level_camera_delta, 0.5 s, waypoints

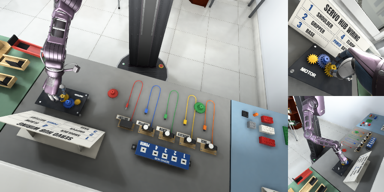R -312 632 280, 0 100 0, -37 0 -93, 12, tips 13 26 104, 20 51 105, 5 51 105, -8 35 51, -18 34 46. Base. Camera 705, 8 90 42, 100 -9 0

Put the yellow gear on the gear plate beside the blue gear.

R500501500500500500514t500492500i500510500m500509500r500500500l501499501 B500500500
